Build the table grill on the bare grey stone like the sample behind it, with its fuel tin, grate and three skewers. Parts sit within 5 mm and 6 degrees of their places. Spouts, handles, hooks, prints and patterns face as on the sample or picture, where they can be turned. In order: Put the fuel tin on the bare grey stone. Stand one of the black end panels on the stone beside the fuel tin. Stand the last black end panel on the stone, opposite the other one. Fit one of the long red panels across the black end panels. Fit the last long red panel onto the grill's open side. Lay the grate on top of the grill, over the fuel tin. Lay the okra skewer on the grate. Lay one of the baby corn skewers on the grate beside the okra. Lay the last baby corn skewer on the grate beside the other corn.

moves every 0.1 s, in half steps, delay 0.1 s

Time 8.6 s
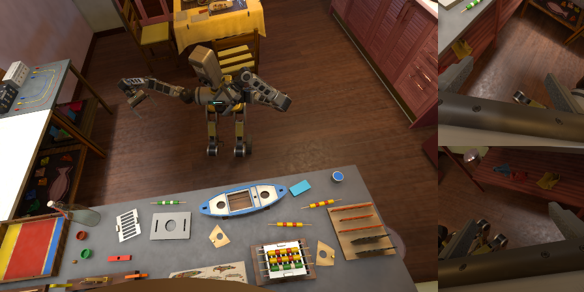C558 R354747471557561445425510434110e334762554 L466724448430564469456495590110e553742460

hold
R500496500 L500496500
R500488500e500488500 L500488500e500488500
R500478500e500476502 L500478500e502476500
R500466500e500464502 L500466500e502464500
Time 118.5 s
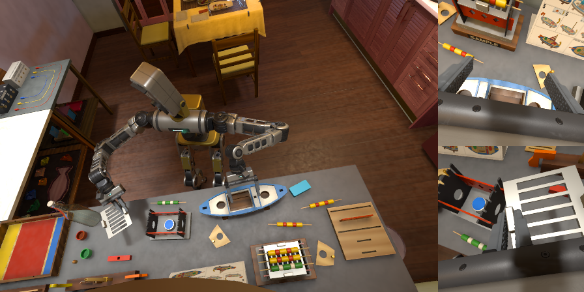C558 R348753320541571442418500442011e296748409 L494738326514573433402500480110e540727402

R556500507500464500500
R556500507498464500500
R556498507498464500500
R556498507498464502500
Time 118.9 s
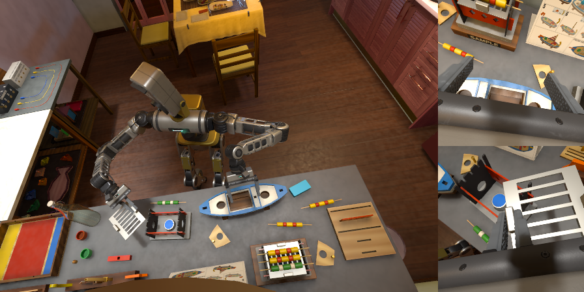C558 R361753322555570456437500422011e300750403 L494738326514573433402500480110e540727402

R556498507500464502500
R554498507500466500500
R554498507498466500500
R554500507498464500500
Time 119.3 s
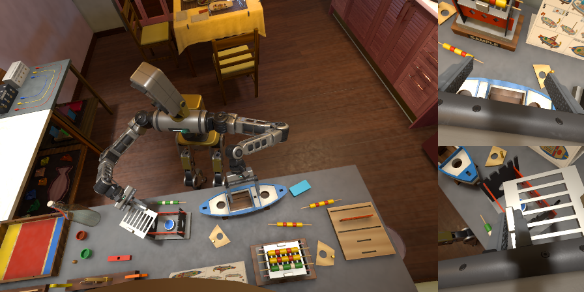C558 R373753324565571472461500408011e306750395 L494738326514573433402500480110e540727402

R554498507500464500500
R552500507500464500500
R552504507498464500500
R548512507498468500500
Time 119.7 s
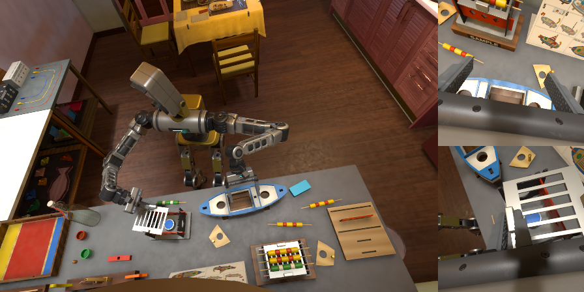C558 R385753325570571491488500401011e315749387 L494738326514573433402500480110e540727402

R530526506498480500500
R510534502500492500500
R500524500
hold
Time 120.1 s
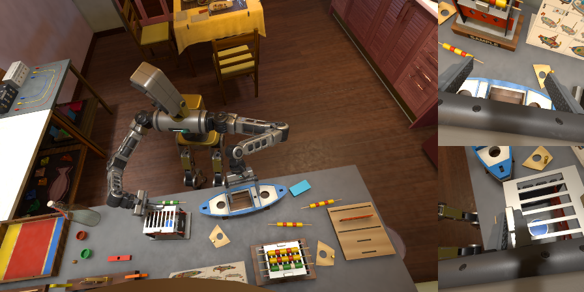C558 R390759326571571501501500400011e320751383 L494738326514573433402500480110e540727402

hold
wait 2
R500498500
R500506500
R500520502498500498500
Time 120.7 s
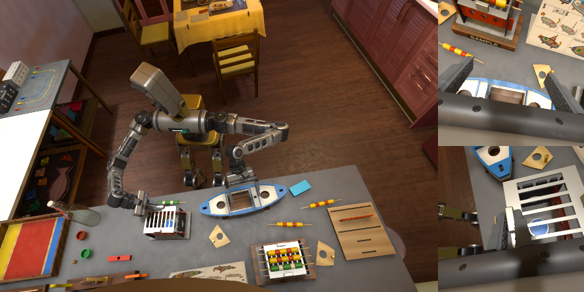C558 R390760326571571500501500400011e320751384 L494738326514573433402500480110e540727402

R500530502
R500534502
R500532500
R500530500
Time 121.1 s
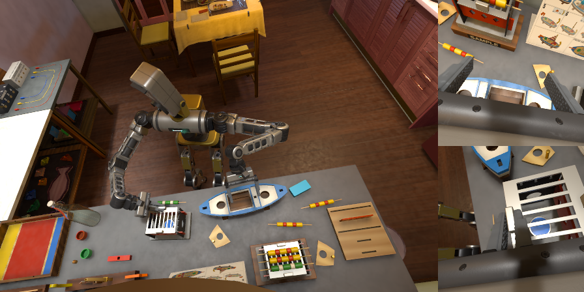C558 R390766327571570500501500400011e320754385 L494738326514573433402500480110e540727402

R498528500
R500528500
R500526500
R500526500
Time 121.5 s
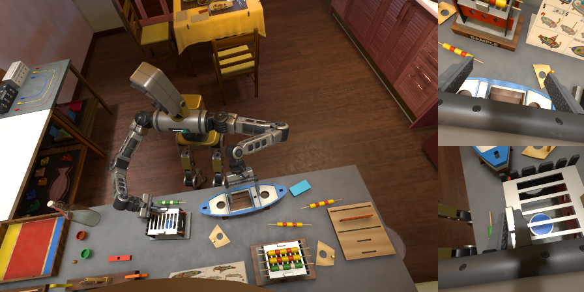C558 R390773326571570500501500400011e320757387 L494738326514573433402500480110e540727402

R498520500
hold
R500502500
hold
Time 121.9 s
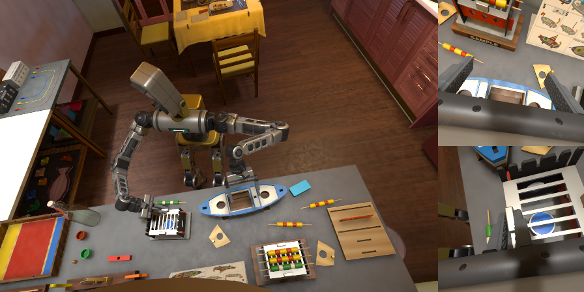C558 R390776327571570500501499400011e320759388 L495738326514573433402500480110e540727402

hold
R500502500500500498517
hold
hold
hold
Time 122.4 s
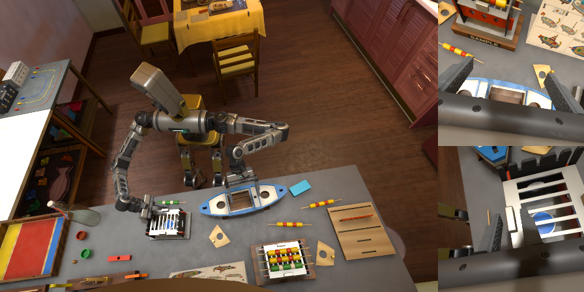C558 R390776326571570500500500400028e319759388 L494738326514573433402500480110e540727402

R500488500
R500466500
R500446500
R500436500
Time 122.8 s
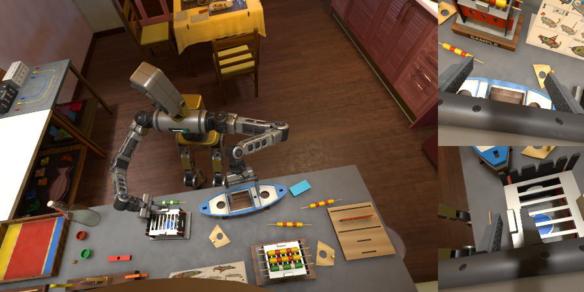C558 R390771326572570500500499400028e319758387 L494738326514573433402500480110e540727402

R490442510500500500503
R468458528
R445476545
R429492559502502502500
